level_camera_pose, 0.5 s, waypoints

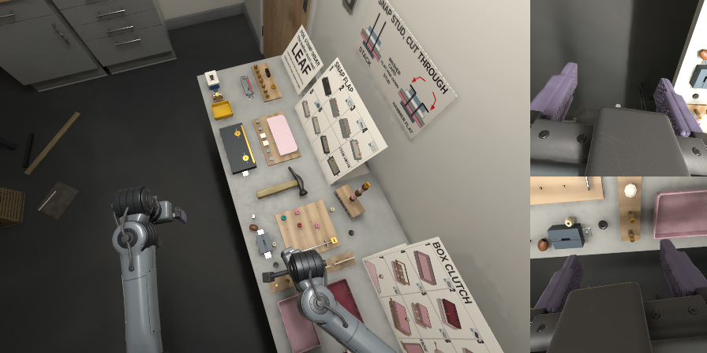R 86 843 17, -5 100 -2, 42 0 -91, 94. L -300 780 157, 0 100 0, 99 0 17, 94. Base. Camera 1043, 0 93 36, 100 0 0
R521711254495600498542500409094 L425695289500600500599500517094 B500500500

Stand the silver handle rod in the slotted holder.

B596572447
